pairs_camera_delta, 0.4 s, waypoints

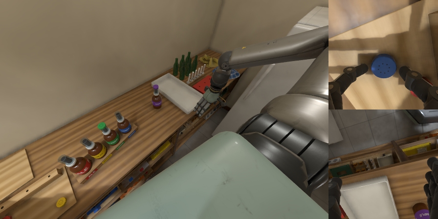R 268 -15 714, 1 61 79, -85 42 -31, 126, tips 0 -75 145, 23 74 147, 0 74 147, -23 74 147. L -794 602 486, 0 61 79, -30 -75 59, 47, tips 0 34 145, 23 -99 133, 0 -31 147, -23 -103 129. Base. Camera 1653, 0 -61 -79

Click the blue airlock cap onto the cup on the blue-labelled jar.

R: position x=+0 y=+0 z=+0 | L: position x=+0 y=+6 z=+8 rotation rx=+0.0 ry=-0.1 rz=+0.0 grip=-23 thumb thumb_x=+0 thumb_y=-7 thumb_z=+0 index index_x=+0 index_y=-5 index_z=-4 middle middle_x=+0 middle_y=+7 middle_z=+0 ring ring_x=+0 ring_y=+0 ring_z=+0 | base forward=+0 left=+0 turn_left=+0.0
